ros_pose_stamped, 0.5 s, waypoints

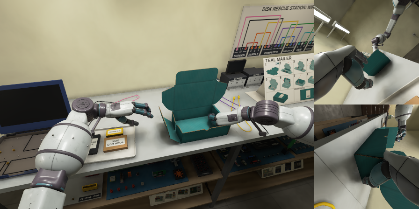R 812 -113 26, 82 -7 -57, 3 100 -9, 3, tips 21 42 155, 30 65 153, 5 65 155. L 802 293 106, 19 -64 -74, 15 77 -62, 62, tips 21 -19 154, 30 -108 157, 6 -96 154. Base. Camera 249 325 586, 80 -16 -58, -21 -98 -2
right_pose: {position: {x: 0.8122, y: -0.1133, z: 0.0260}, orientation: {x: -0.008, y: 0.885, z: -0.045, w: 0.463}}
right_gripper: {position: 0.0028}
right_thumb: {thumb_x: 0.0207, thumb_y: 0.0418, thumb_z: 0.1545}
right_index: {index_x: 0.0303, index_y: 0.0654, index_z: 0.1534}
right_middle: {middle_x: 0.0054, middle_y: 0.0648, middle_z: 0.1547}
left_pose: {position: {x: 0.8019, y: 0.2926, z: 0.1058}, orientation: {x: 0.037, y: 0.933, z: -0.339, w: 0.114}}
left_gripper: {position: 0.0621}
left_thumb: {thumb_x: 0.0212, thumb_y: -0.0195, thumb_z: 0.1536}
left_index: {index_x: 0.0304, index_y: -0.1080, index_z: 0.1570}
left_middle: {middle_x: 0.0056, middle_y: -0.0960, middle_z: 0.1542}
base: {forward: 0.0000, left: 0.0000, turn_left: 0.000}

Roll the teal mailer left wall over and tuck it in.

right_pose: {position: {x: 0.8167, y: -0.1143, z: 0.0080}, orientation: {x: -0.007, y: 0.873, z: -0.046, w: 0.485}}
right_gripper: {position: 0.0000}
right_thumb: {thumb_x: 0.0251, thumb_y: 0.0794, thumb_z: 0.1392}
right_index: {index_x: 0.0291, index_y: 0.0480, index_z: 0.1453}
right_middle: {middle_x: 0.0066, middle_y: 0.0540, middle_z: 0.1488}
left_pose: {position: {x: 0.8075, y: 0.2751, z: 0.0962}, orientation: {x: 0.043, y: 0.928, z: -0.346, w: 0.133}}
left_gripper: {position: 0.0626}
left_thumb: {thumb_x: 0.0211, thumb_y: -0.0196, thumb_z: 0.1536}
left_index: {index_x: 0.0297, index_y: -0.1079, index_z: 0.1542}
left_middle: {middle_x: 0.0056, middle_y: -0.0967, middle_z: 0.1541}
